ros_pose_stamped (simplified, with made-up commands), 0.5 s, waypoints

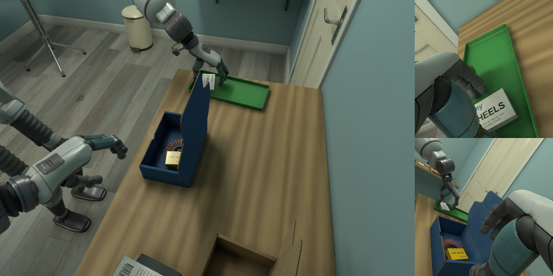R 610 -208 1018, 23 45 -86, 40 76 51, 59, tips 21 18 153, 30 98 154, 6 98 155. L 729 385 828, 1 1 -100, -99 -15 -1, 74, tips 21 -10 153, 30 -105 155, 6 -106 154. Base. Camera 915 -472 1529, -14 61 -78, 97 22 0
right_pose: {position: {x: 0.6101, y: -0.2079, z: 1.0180}, orientation: {x: 0.229, y: 0.937, z: 0.255, w: 0.061}}
right_gripper: {position: 0.0592}
right_thumb: {thumb_x: 0.0209, thumb_y: 0.0185, thumb_z: 0.1530}
right_index: {index_x: 0.0303, index_y: 0.0980, index_z: 0.1543}
right_middle: {middle_x: 0.0057, middle_y: 0.0981, middle_z: 0.1545}
left_pose: {position: {x: 0.7292, y: 0.3847, z: 0.8278}, orientation: {x: -0.760, y: 0.650, z: -0.001, w: 0.004}}
left_gripper: {position: 0.0744}
left_thumb: {thumb_x: 0.0213, thumb_y: -0.0105, thumb_z: 0.1532}
left_index: {index_x: 0.0300, index_y: -0.1049, index_z: 0.1548}
left_middle: {middle_x: 0.0058, middle_y: -0.1057, middle_z: 0.1544}
base: {forward: 0.0000, left: 0.0000, turn_left: 0.000}

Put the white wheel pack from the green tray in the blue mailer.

right_pose: {position: {x: 0.6102, y: -0.2079, z: 1.0177}, orientation: {x: 0.229, y: 0.937, z: 0.255, w: 0.061}}
right_gripper: {position: 0.0594}
right_thumb: {thumb_x: 0.0210, thumb_y: 0.0183, thumb_z: 0.1530}
right_middle: {middle_x: 0.0057, middle_y: 0.0978, middle_z: 0.1544}
left_pose: {position: {x: 0.7291, y: 0.3854, z: 0.8253}, orientation: {x: -0.760, y: 0.650, z: -0.001, w: 0.005}}
left_gripper: {position: 0.0648}
left_thumb: {thumb_x: 0.0213, thumb_y: -0.0149, thumb_z: 0.1532}
left_index: {index_x: 0.0300, index_y: -0.1014, index_z: 0.1548}
left_middle: {middle_x: 0.0058, middle_y: -0.1004, middle_z: 0.1544}
base: {forward: 0.0001, left: -0.0001, turn_left: 0.000}
